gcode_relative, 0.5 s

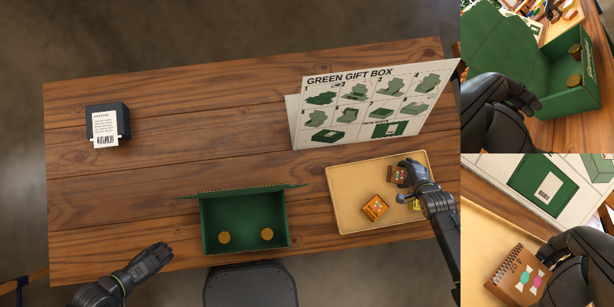R 560 -511 799, 0 0 -100, 97 -24 0, 53, tips 13 5 105, 18 70 105, 3 70 105, -11 68 103, -23 68 92. L 388 251 943, 9 -15 -98, -49 85 -18, 52, tips 12 -7 105, 18 -72 105, 4 -72 105, -11 -72 102, -23 -74 92. Base. Camera 518 44 1851, 16 -1 -99, -10 -100 0

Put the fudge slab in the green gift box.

T1 G91 G1 X-0.1 Y0.2 Z24.0 A0.0 B0.0 C0.0 S35.2
T1 M100 (thumb) 0.9 14.6 -2.0
T1 M100 (index) 0.0 -9.3 -0.9
T1 M100 (middle) -0.1 -5.9 -0.8
T1 M100 (ring) 0.8 -0.9 -0.8
T1 M100 (little) 0.1 -1.8 0.0
T2 G91 G1 X0.0 Y0.0 Z0.0 A0.0 B0.0 C0.0 S52.3
